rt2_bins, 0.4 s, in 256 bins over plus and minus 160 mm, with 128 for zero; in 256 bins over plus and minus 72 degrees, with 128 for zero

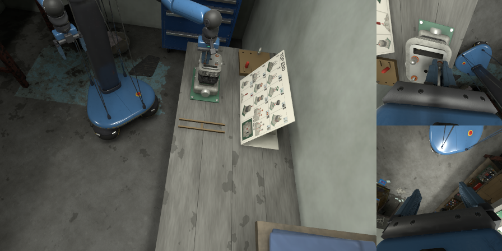R 218 -222 192, 10 0 -99, 0 100 0, 94. L 636 263 211, 0 0 -100, -68 -73 0, 13. Base. Camera 1225 -406 1046, -35 37 -86, 63 78 8

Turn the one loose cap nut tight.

0 128 128 128 128 128 128 0 128 128 128 128 128 63 255 128 128 128
